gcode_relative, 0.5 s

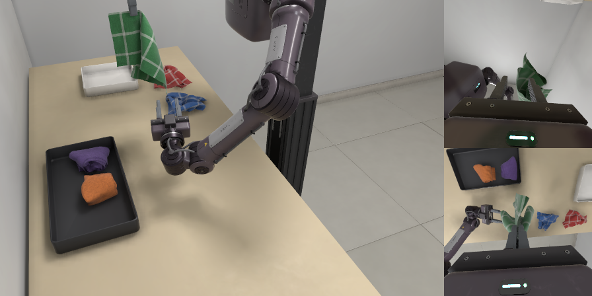R 450 -7 471, 0 0 -100, -1 -100 0, 2. L 397 92 209, -18 -93 33, 98 -20 -1, 45. Base. Camera 620 1109 803, -30 -75 -60, -93 37 0

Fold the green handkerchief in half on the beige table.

T1 G91 G1 X0.0 Y0.0 Z0.0 A0.0 B0.0 C0.0 S2.9
T2 G91 G1 X-2.3 Y-12.3 Z4.5 A0.0 B0.0 C0.0 S39.8
